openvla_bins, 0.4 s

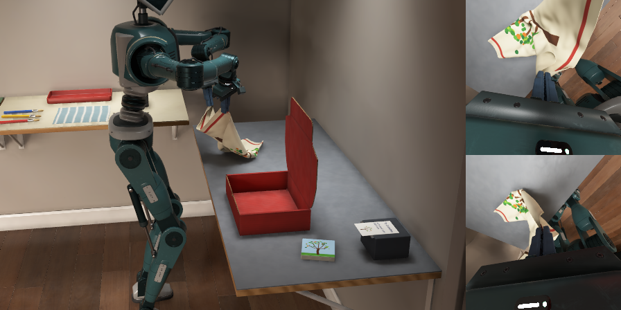R -30 -175 2399, -7 77 63, -61 47 -64, 2. L -94 -212 2549, 16 93 32, -82 30 -48, 2. Base. Camera 996, -1 -93 -38

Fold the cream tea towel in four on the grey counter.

110 72 118 112 141 123 1 118 56 143 142 187 151 0 128 128 128
